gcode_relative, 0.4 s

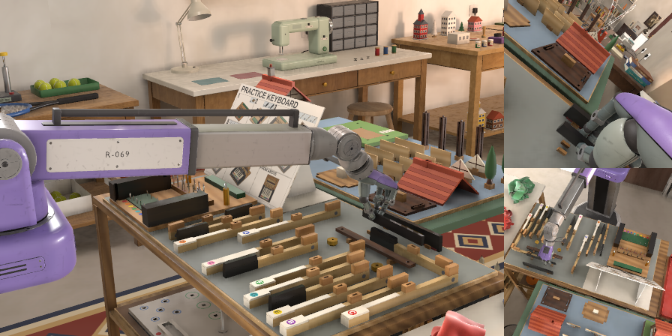R 877 13 68, 0 0 -100, 100 10 0, 2, tips 15 39 122, 23 57 122, 7 56 123, -8 29 70, -16 30 60. Base. Camera -64 -1280 714, 41 86 -31, 90 -44 -4

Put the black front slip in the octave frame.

G91 G1 X-0.2 Y0.8 Z24.9 A0.0 B0.0 C0.0 S0.0
M100 (ring) 0.2 -0.3 -4.3
M100 (little) -0.6 0.9 -1.8
